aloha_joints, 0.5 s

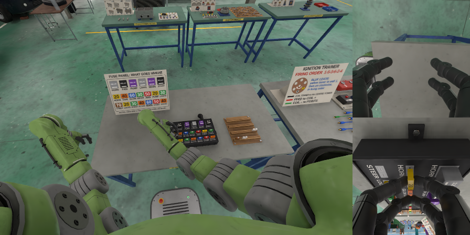R joints -37 24 8 63 87 150 146, 482 -44 76, 2 -57 -82, 100 3 1, 2, tips 18 -9 145, 18 8 145, -18 4 145, -18 -6 145. L joints 38 -13 69 49 132 132 -86, 415 463 130, 0 0 -100, 100 1 0, 60, tips 19 38 147, 18 -38 147, -18 -37 147, -18 38 146. Torso joints 833. Base. Head -7 56. Camera 102 -6 818, 56 -7 -83, -12 -99 0
[0.669, -0.229, 1.200, 0.856, 2.298, 2.303, -1.507, 0.47, 0.019, 0.038, 0.147, 0.018, -0.038, 0.147, -0.018, -0.037, 0.147, -0.018, 0.038, 0.146, -0.641, 0.412, 0.145, 1.105, 1.526, 2.616, 2.541, 0.01, 0.018, -0.009, 0.145, 0.018, 0.008, 0.145, -0.018, 0.004, 0.145, -0.018, -0.006, 0.145, 0.833, 0.000, 0.000, 0.000, -0.121, 0.976]

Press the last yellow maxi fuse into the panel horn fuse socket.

[0.666, -0.218, 1.195, 0.848, 2.297, 2.302, -1.504, 0.47, 0.019, 0.038, 0.147, 0.018, -0.038, 0.146, -0.018, -0.037, 0.147, -0.018, 0.038, 0.147, -0.636, 0.438, 0.090, 1.090, 1.598, 2.536, 2.623, 0.00, 0.019, 0.013, 0.133, 0.018, -0.025, 0.124, -0.018, -0.028, 0.123, -0.018, 0.027, 0.124, 0.832, 0.000, 0.000, 0.000, -0.121, 0.976]
